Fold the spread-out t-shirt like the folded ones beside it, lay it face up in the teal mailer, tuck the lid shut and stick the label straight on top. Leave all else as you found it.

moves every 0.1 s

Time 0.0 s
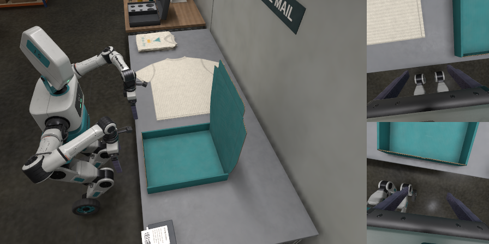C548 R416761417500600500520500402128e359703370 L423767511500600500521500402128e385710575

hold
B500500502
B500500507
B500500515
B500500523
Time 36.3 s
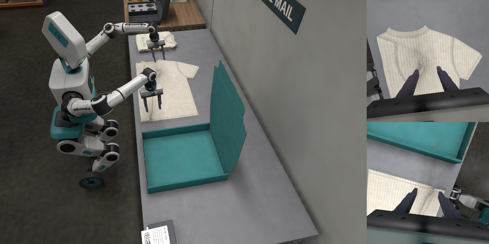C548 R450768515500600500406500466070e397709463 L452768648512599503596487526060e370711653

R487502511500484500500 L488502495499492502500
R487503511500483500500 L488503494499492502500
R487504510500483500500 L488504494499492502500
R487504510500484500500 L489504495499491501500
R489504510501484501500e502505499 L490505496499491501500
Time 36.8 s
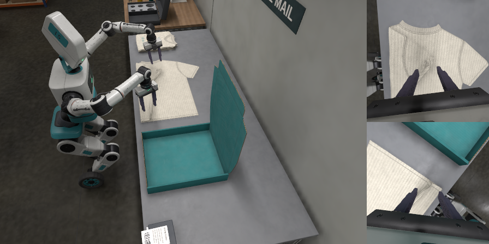C548 R443770521501600500421501439070e397709462 L445770645509599503590490541060e366709657

R490505509501483501500e503506499 L490506496499492502500e495496502
R490507508500483500500e502504500 L491507496499492502500
R490507508500484500500 L491506496499492501500
R491508508500484500500 L492507496499492501500
R492508507500483500500 L493508496499492502500
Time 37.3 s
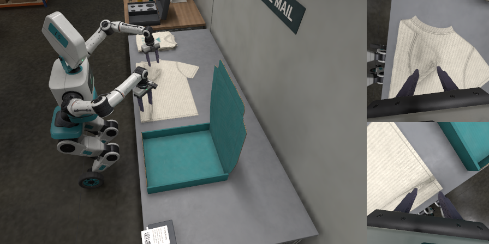C548 R438774526500600500445500417070e398711462 L441774643506600503583493555060e363708658

R493509506500483500500 L493510497499492502500
R494509505500484500500 L493510498499492502500
R494510505500484500500e500498502 L494510498499492501500
R495511504500483501500e500498502 L496511498499492501500
R496511503500483500500 L496511498499492502500
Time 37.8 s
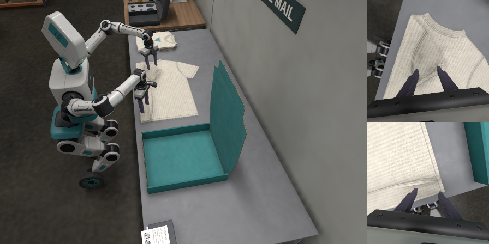C548 R435779529500600500475500403070e398711463 L437779642503600502573497568060e363709660

R497512502500484500500 L497512498499492502500
R497512502500484500500 L497512498499492501500
R498512502500483500500 L498513499499491501500
R499513501500484500500e500499501 L498514500499491501500
R500515500500486500500 L499515500499491501500
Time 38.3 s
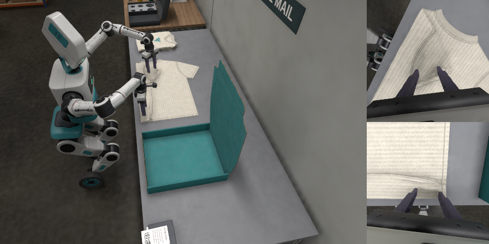C548 R434787529500600500506500400070e399713463 L436787641500600500561500579060e364711661

R499516500500488500500 L500516500500491500500e502502499
R500515500500492500500 L501515500500493500500e502501499
R500512500500495500500 L500511500500495500500
R500506500 L500506500
hold
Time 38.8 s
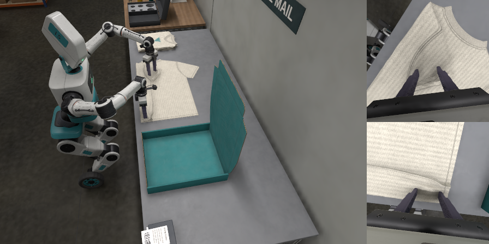C548 R434792529500600500517500401070e401715463 L436793641500600500553500585060e365712661

R500500500500500500500
L500500500
hold
R501500500 L501500499
R503500500 L503500498
R505500500 L506500497
R507500500 L508500496
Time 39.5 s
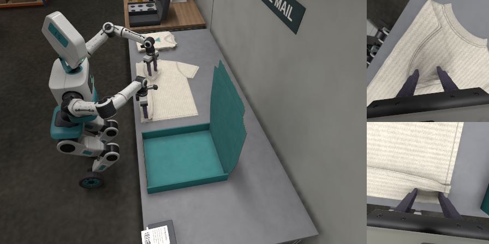C548 R435792529500600500517500401070e401715463 L438793640500600500553500585060e366713659

R508500501 L509500496
R509500501 L510500495
R510500501 L511500495
R510500500 L511500496
R509500500 L510500496
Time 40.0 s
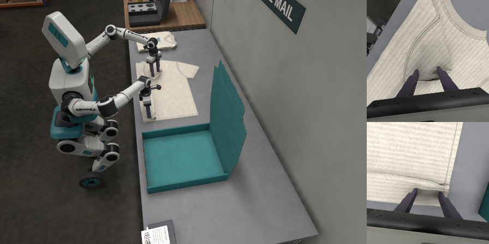C548 R440792530500600500517500401070e402715465 L444793637500600500553500585060e371715655

R509500501 L510500495
R510500501 L511500495
R510500501 L511501495
R510500501 L511500495
R509500501 L511500496
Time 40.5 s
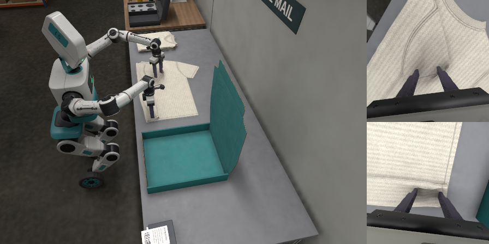C548 R446792530500600500517500402070e404716468 L450793635500600500553500585060e376718649

R509500501 L510500496
R510500501 L510500495
R510500500 L511500495
R509501500e503505503 L511501495
R508501501e504509502 L510500496
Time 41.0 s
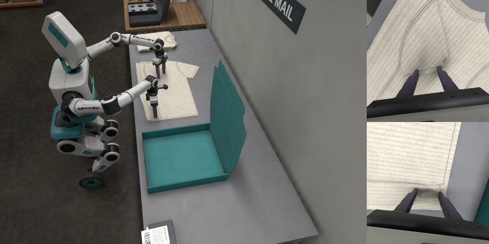C548 R451793531500600500517500402070e405717471 L455793632500600500553500585060e381722642

R507500501e504508502 L508500497
R506500500e502505501 L506500497
R504500500e501504500 L504500498
L502500499
hold
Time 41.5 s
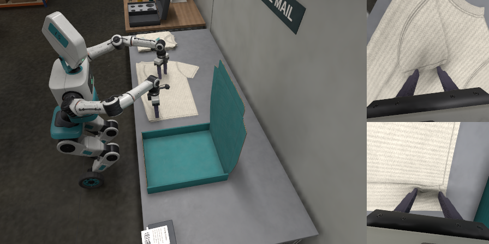C548 R453792531500600500517500401070e407720472 L458793631500600500553500585060e383724638

hold
hold
R499500500 L501500500
R498500500 L503500499
R496500499 L504500498500500499500
R494501499e497495497 L505499498500500498490
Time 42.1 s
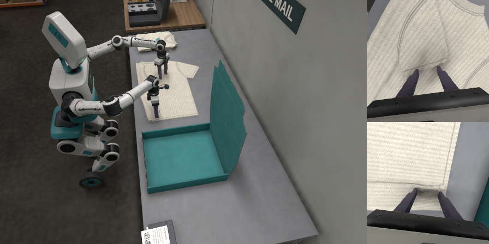C548 R452792531500600500517500402070e406720471 L459793630501600500553499585060e383725637

R493500500 L505498498501500498500
R492500500 L505499498501500498500
R492501499 L504498499501501498500
R493500499 L503497500500503498500
R493500500 L502497501500504498500
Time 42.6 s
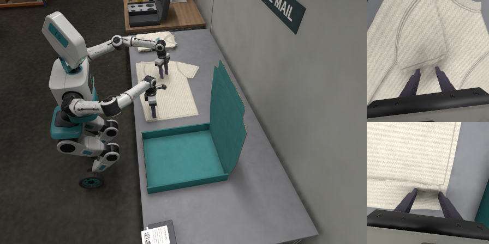C548 R448793530500600500517500402070e405718469 L461792630504600501555496583050e383724636

R493500500e497494498 L501497501501504498500
R494500499e496492499 L502495501501504498500
R494500499e496493499 L502494501501504498500
R494500500 L501494501501504498500
R493500500 L501493501501504498500
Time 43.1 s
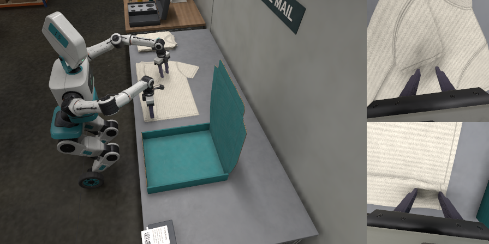C548 R444793530500600500517500402070e403715468 L462789630508600503561493579050e382722639

R494500500 L501492501500504498500
R495500499 L501492501500504498500
R495500499 L502491501501504498500e497492500
R495500500 L501491501501504499500e497493499
R495500500 L500490501501504499500e497493501
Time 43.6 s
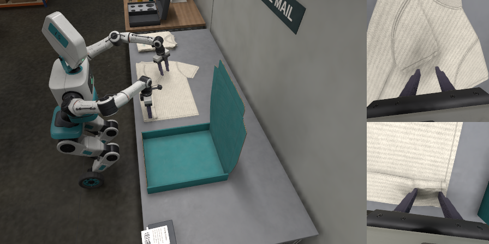C548 R441793530500600500517500402070e402714467 L463784631512599503567490574050e380718640

R495500500 L500489503501504498500
R496500500 L501488503501504498500
R496501500 L501489503501504498500
R496501500 L500489503501503498500
R497500500 L500490503500503499500
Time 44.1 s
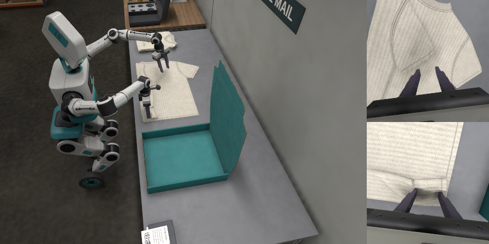C548 R439793530500600500517500402070e402714466 L463778632516599504571485569050e378714642

L500492502
R499500499 L500495501500501500500
hold
hold
hold
L500500500
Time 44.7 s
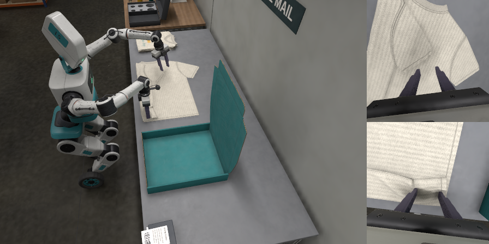C548 R438793530500600500517500402070e401714465 L463775633517599504573485567050e377714642

R500499500
R500492500
R499483500500500500490
R499476498500502500466
R498474494500504500500
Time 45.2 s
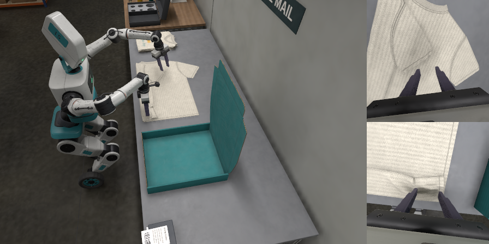C548 R438785529500600500515500401070e400711465 L463775633517599504573485567050e377714642

R496476489500507500500
R494479482500509500500e489497485
R491483474500510501500
R489485467500511501500
R488488460500511500500
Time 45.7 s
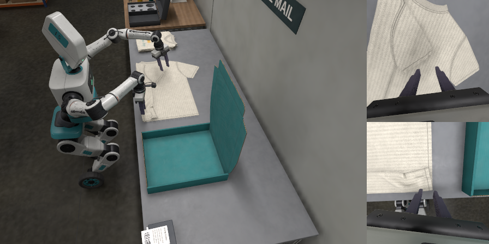C548 R433774515500600501497501400036e392709455 L463775633517599504573485567050e377714642

R487492457499510500500
R488496462499508501500
R491498472499505501500
R496500486
R499500496499501500500
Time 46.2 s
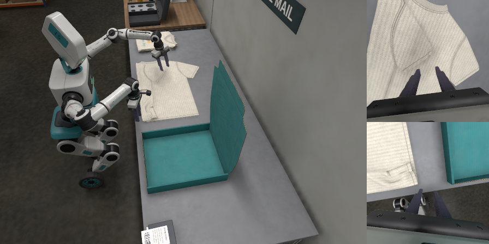C548 R429773500500600500486500401036e382713442 L463775633517599504573485567050e377714642

hold
R500500500500500500500
hold
R500499500
R500496500e502499500 L500496500e499493500
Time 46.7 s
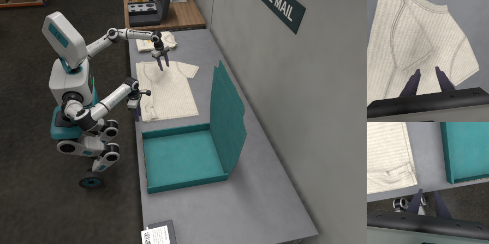C548 R429772500500600500486500401036e382713442 L463775633516599504573485567050e377714642

R500489500e502491500 L500488500e499486500
R500482500e501482500 L500480500e499480501
R500475500e500477501 L500476500e499477500
R500472500e499475501 L500473500e499476499
R500474500e500476501 L500474500e499477499
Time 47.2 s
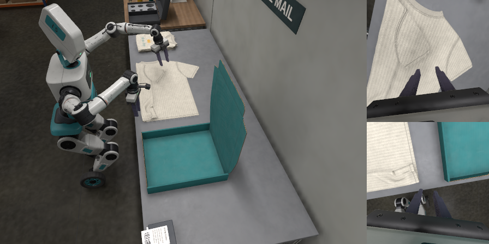C548 R429760500500600500486500401036e382703442 L463763633517599504573485567050e377703641

R500477500e500478501 L500476500e499478500
R500479500e500479500 L500479500e499479500
R500479500e500479500 L500480500e499479500
R500481500e500480500 L500481500e500479501
R500486500e501481499 L500486500e500480503
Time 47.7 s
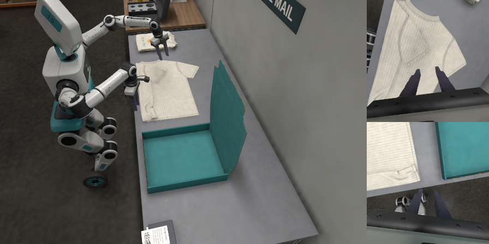C548 R429748500500600500486500401036e382691442 L463751633517599504573485567050e377691641

R500493500 L500494500
hold
hold
hold
hold
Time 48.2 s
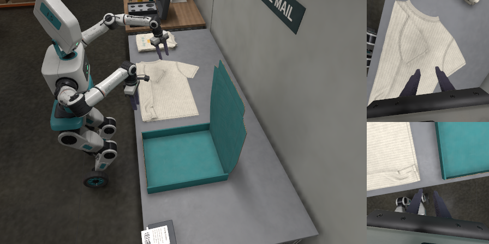C548 R429747500500600500486500401036e382688442 L463751633517599504573485567050e377689642

R500500500
hold
R500499498500501500500
R500498496501502500500
R499498495501503500500
R499498493502504500500e492499494
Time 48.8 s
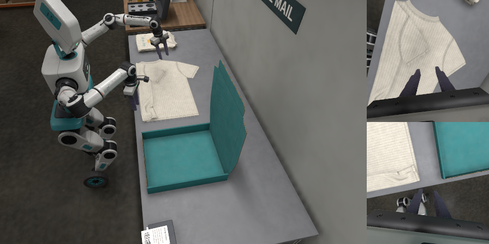C548 R428747499500600501483501402036e381689440 L463750633517599504573485567050e377689642

R499497491502505499500e489498493
R498496490503506499500e488501491
R497496489504507500500e487502490
R497496488504508500500e486503489
R496496487505509500500e485505489
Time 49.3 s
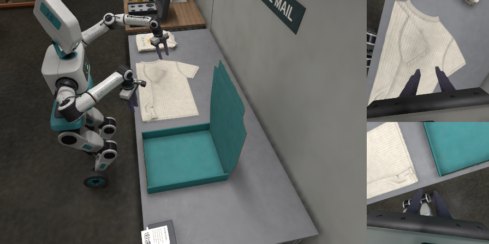C548 R427745492502600508470509405036e374690435 L463750633517599504573485567050e377689642

R495496488506509500500e483506488
R495497489507509500500e483509487
R494498491508509501500e483511487
R494499492509509502500e484514488
R494499495510509502500e484516488
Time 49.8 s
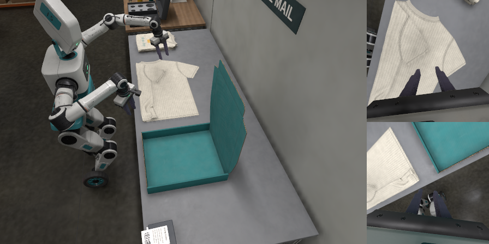C548 R424744487503597524453523414036e365696428 L463751633516599504573485567050e377689642

R493500499511509502500e485519488
R492500503512508502500e487523489
R492501506513507503500e489524491
R493500511514505503500e492525493
R493499516515504503500e496528495
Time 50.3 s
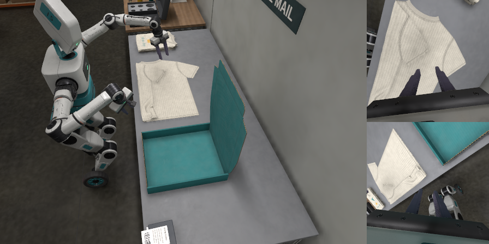C548 R420744491504588547441540430036e358709422 L463751633517599504573485567050e377689642

R493499520515503504500e500531496
R494497524515501505500e503530499
R494496527515499505500e509529502
R494496528513498505500e513528505
R495496529511498506500e516526507
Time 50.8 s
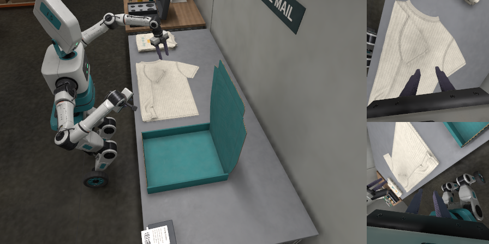C548 R417742505496572569437552442036e361725422 L463751633516599504573485567050e377688642

R498498528509498507500e519521509
R501501525506498507500e522517511
R503503523503499508500e524513513
R505506522499500508500e525508514
R506508520496500507500e523503513
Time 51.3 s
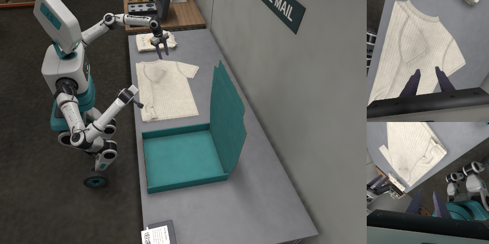C548 R418744518485567572431545443036e374734429 L463750633517599504573485567050e377689642

R507510518494501507500e523500514
R507510518493501507500e524495515
R507510517491501505500e524491516
R506509515489501504500e523488516
R507508513488501503500e522483516
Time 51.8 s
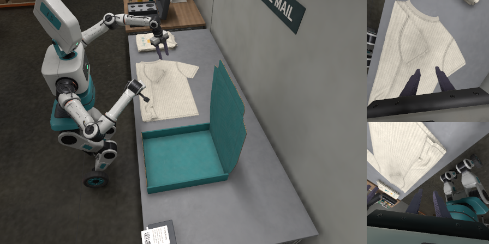C548 R421749528477577560426527438036e388731438 L463751633517599504573485567050e377689642

R508508511487502502500e519482515
R508507509487503501500e517480515
R509506506487503499500e515479515
R510505503486504498500e513478515 Le500497500
R510504500486505498500e510476513
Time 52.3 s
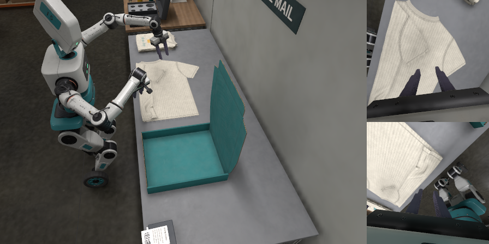C548 R426752531480590540422510438036e398719447 L463751633517599504573485567050e377688642

R511503497486505497500e509475514
R512500495487505496500e507476513
R512499494488506496500e505476512
R512498492488506496500e503478510
R512497492489506496500e502480510
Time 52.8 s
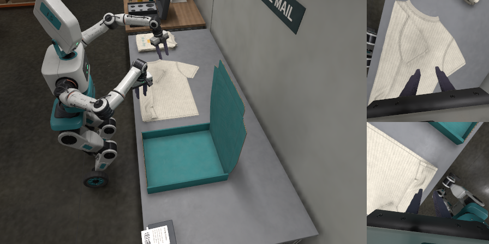C548 R433752528489598518416501445036e401706454 L463750633517599504573485567050e377688642

R511496491490505495500e501481509
R510495491491505495500e499483506
R509495492493505496500e499484506
R509496492494504496500e499488505
R507496493494503497500e499489505
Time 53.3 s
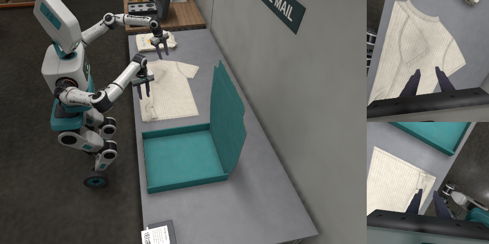C548 R438750523498600504412500453036e401698458 L463751633517599504573485567050e377688642

R505496494495503498500e499491504
R503497496497502498500e499494502
R502499497e499497501
R501500499499501500500
hold
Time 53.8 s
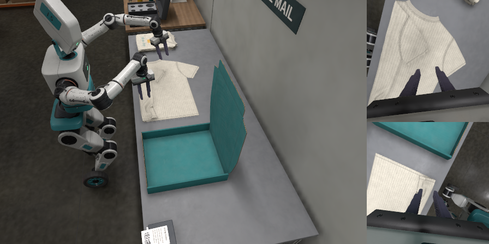C548 R440749522500600500410499456036e400695459 L463751633517599504573485567050e377689642

hold
hold
B502500500
B511500500
B524500500
L502502501500500500500 B538500500
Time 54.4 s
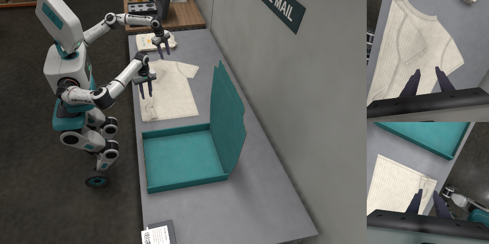C548 R444749523500600500410500456036e405695460 L467750634517598504573485567050e382688643

R502501500500500500500 B548500500
B556500500
B559500500
B559500500
B555500501
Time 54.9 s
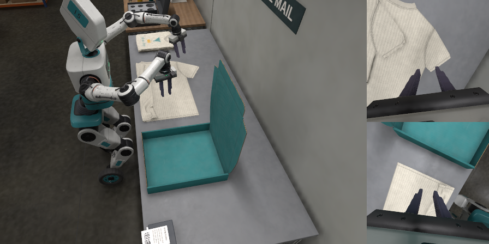C548 R474749529500600500410500456036e435695466 L497751640517599504573485567050e411688649

B548500501
B537500500
B525500500
L499498499 B511500499
B501500492
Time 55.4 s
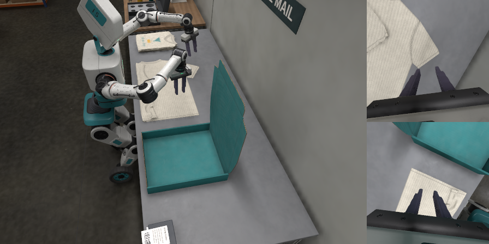C548 R492749533500600500410499456036e453695470 L515751644517599504573485567050e429688653

B498500477
L500499498 B499500460
R501501498 B501500447
B501500441
B501500443
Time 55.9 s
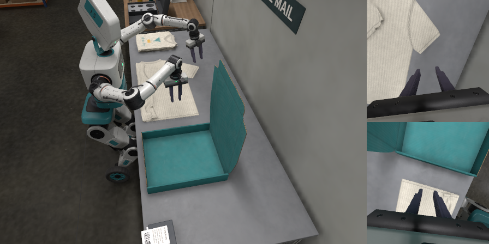C548 R485749513500600500404500471036e436695457 L525750619517599501582485555050e442689641

L500500500 B500500452
B500500466
R500500501 B500500484
R501500502 L500500503
hold
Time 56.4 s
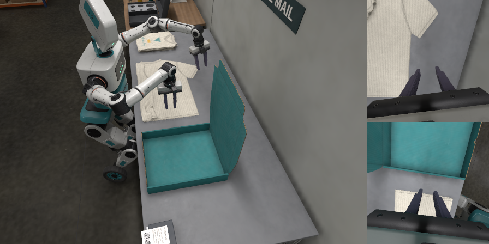C548 R479749500500600500402500481036e424695450 L530750602517599499588485545050e450689632

hold
hold
R504500504500500500497 L499501507500501500484
R510501509 L498503517500501501500
R516502515 L496506528500502501500
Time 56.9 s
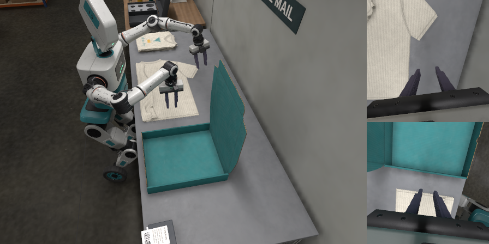C548 R481749502500600500402500481036e427694453 L530751606517599499588485545050e450689636

R520504518 L495508534501503502500
R523506522 L494509540501503502500
R525508523 L494512542500504502500
R525511523 L494514542500504502500
R524513522 L494515540501504503500
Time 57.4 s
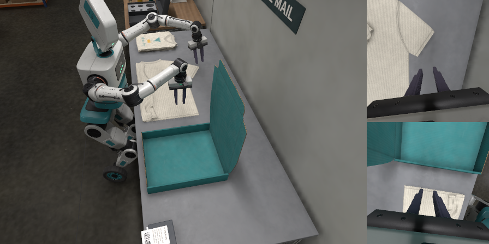C548 R494753514499600500402499481033e437695466 L527757627514599499591488539034e446691651

R523515520 L495515537501504503500
R522516518 L496516535501504502500
R520517517 L496517533501504502500
R519518516 L496517530501504502500
R518520514 L496519527501504502500
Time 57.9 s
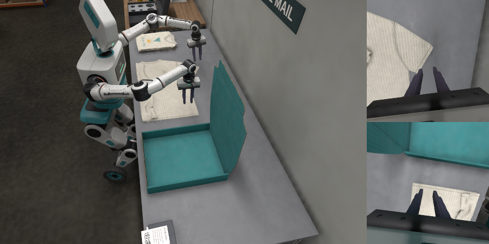C548 R505762524499600500402499481033e445701480 L525766646509600499595491531034e444697660

R516521513500499499500 L497519524501504502500
R515522512 L498520521501504502500
R515522511 L499520519501504502500
R513523509 L499521516501504502500
R512523507 L499521513501504502500
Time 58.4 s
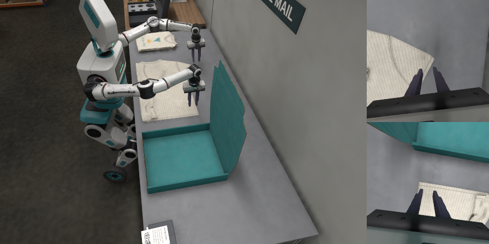C548 R513774530499600500402499480033e449708492 L523777658505600500597495523034e445704662

R511524506 L500522510501503502500
R509526505 L501522508500502502500
R507527503 L501522506500501502500
R505526502 L500520504500500502500e507510491
R504521501 L500516502500500502500
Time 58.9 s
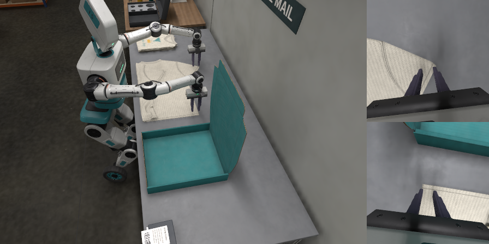C548 R518788533500600500402500480033e451717499 L523789662501600500598499520034e448712659

R502514501 L500511501
R501507501 L500506500
hold
R500500500
L500500500
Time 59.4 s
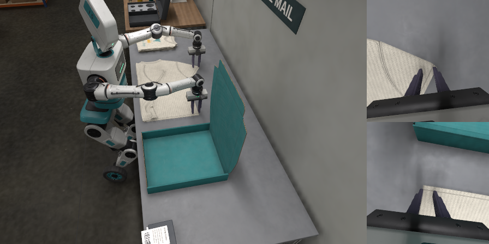C548 R519792533500600500402500480033e451719500 L523792662500600500598500520034e449714658

hold
R500500500 L500501500
R500502500 L500502500
R500504500 L500503500
R499504500 L500504500
R499504500 L500505500
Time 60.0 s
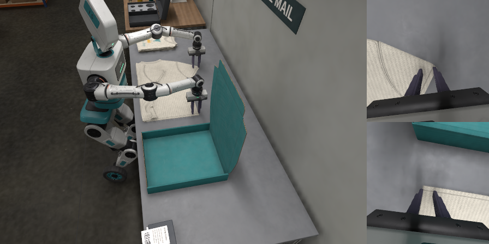C548 R518794533500600500402500480033e451719500 L523794662500600500598500520034e449715658

R499504499 L500505500
R500504499 L500503500
R500504500 L500503500
hold
hold
R500504500500500500496 L500503500500500501494
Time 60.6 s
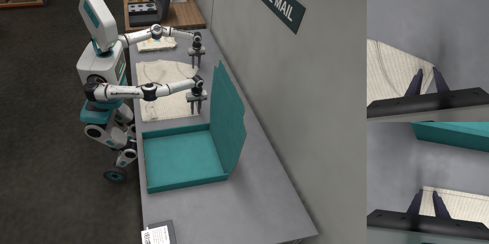C548 R518794533500600500402500480033e451720500 L523795662501600500598499520034e449715658

hold
hold
hold
hold
hold
